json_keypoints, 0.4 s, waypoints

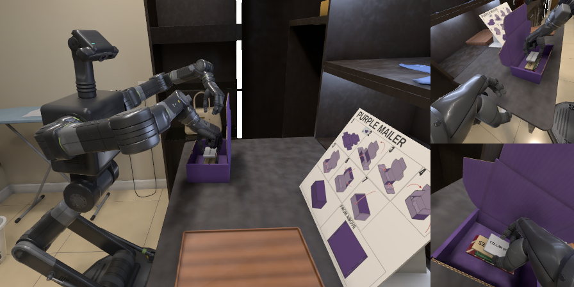R 468 2 75, 0 17 -99, 100 -1 0, 27, tips 15 16 124, 15 72 126, 7 45 63, -10 43 56, -22 42 51. L 440 287 146, -21 -27 -94, -79 61 0, 41, tips 15 -19 124, 23 -74 126, 6 -75 125, -10 -40 66, -22 -39 60. Base. Camera 575 -917 484, -9 92 -39, 100 8 -4
{"right": {"points": [467.5, -17.7, 193.6, 444.1, 2.6, 75.3, 491.0, 2.3, 75.3], "thumb": [14.8, 16.2, 124.4], "index": [15.1, 71.5, 125.5], "middle": [6.6, 44.7, 63.0], "ring": [-9.7, 42.8, 56.1], "little": [-22.0, 41.7, 51.1]}, "left": {"points": [464.6, 319.2, 258.4, 415.5, 305.4, 145.5, 464.0, 268.1, 145.5], "thumb": [14.8, -18.6, 124.2], "index": [23.2, -74.5, 125.7], "middle": [6.5, -75.2, 125.2], "ring": [-10.0, -40.3, 66.2], "little": [-21.5, -39.5, 59.8]}, "base": [0.0, 0.0, 0.000]}

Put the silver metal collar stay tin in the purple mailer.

{"right": {"points": [466.7, -19.4, 169.6, 451.2, 1.5, 51.4, 483.2, 1.2, 51.4], "thumb": [15.8, 25.1, 123.5], "index": [16.1, 63.5, 124.4], "middle": [6.6, 44.0, 63.5], "ring": [-9.8, 43.0, 56.0], "little": [-21.4, 41.2, 51.2]}, "left": {"points": [464.6, 317.9, 258.4, 415.6, 304.1, 145.7, 463.6, 267.2, 145.6], "thumb": [15.5, -18.8, 124.1], "middle": [6.4, -74.4, 125.2], "ring": [-10.0, -40.5, 66.1], "little": [-21.1, -38.9, 59.4]}, "base": [0.1, -0.1, 0.000]}
